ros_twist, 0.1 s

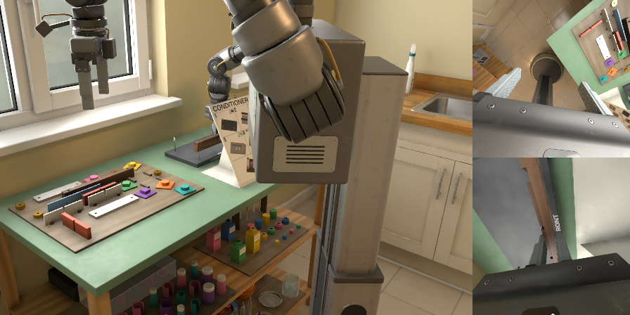R 212 -739 86, 0 0 -100, -76 64 0, 17. L 456 34 451, 0 0 -100, 0 -100 0, 110. Base. Camera 195 936 693, -3 -92 -38, -100 2 2

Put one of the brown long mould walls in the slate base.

right_twist: {linear: {x: -0.003, y: 0.007, z: -0.021}, angular: {x: 0.00, y: 0.00, z: 0.00}}
right_gripper: {position: 0.000}
left_twist: {linear: {x: 0.000, y: 0.000, z: 0.000}, angular: {x: 0.00, y: 0.00, z: 0.00}}
left_gripper: {position: 0.110}
cmd_vel: {linear: {x: 0.000, y: 0.000}, angular: {z: 0.00}}
